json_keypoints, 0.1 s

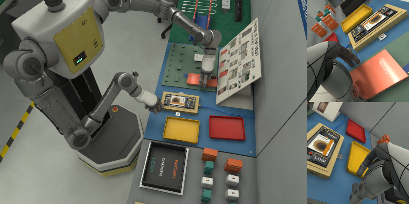R 441 42 874, 11 2 -99, 98 15 11, 9, tips 17 33 122, 18 69 123, 7 47 80, -11 43 71. L 554 379 837, 0 0 -100, -36 93 0, 88, tips 10 1 134, 26 -103 136, 7 -104 135, -11 -43 71. Base. Camera 821 -462 1860, -34 45 -82, 84 53 -6
{"right": {"points": [428.3, 40.2, 993.3, 426.9, 40.1, 872.5, 455.3, 44.4, 875.6], "thumb": [16.8, 33.0, 122.1], "index": [18.2, 68.9, 123.2], "middle": [6.9, 47.3, 80.0], "ring": [-10.8, 43.3, 71.2]}, "left": {"points": [553.1, 379.1, 957.4, 533.9, 429.6, 837.4, 573.2, 328.8, 837.4], "thumb": [10.1, 1.1, 134.2], "index": [26.1, -102.9, 135.7], "middle": [7.0, -103.8, 135.3], "ring": [-10.8, -43.4, 71.0]}, "base": [0.0, 0.0, 0.000]}

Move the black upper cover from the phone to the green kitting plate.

{"right": {"points": [428.1, 40.4, 993.4, 426.6, 40.2, 872.6, 455.2, 44.6, 875.7], "thumb": [16.5, 32.9, 122.1], "index": [18.1, 69.0, 123.2], "middle": [6.8, 47.7, 79.9], "ring": [-10.8, 43.5, 71.0]}, "left": {"points": [548.1, 377.3, 974.0, 528.9, 427.7, 853.9, 568.1, 326.8, 854.0], "thumb": [10.3, 1.1, 134.2], "index": [26.1, -102.9, 135.6], "middle": [6.9, -103.7, 135.2], "ring": [-10.9, -43.2, 71.0]}, "base": [0.2, 0.1, 0.000]}
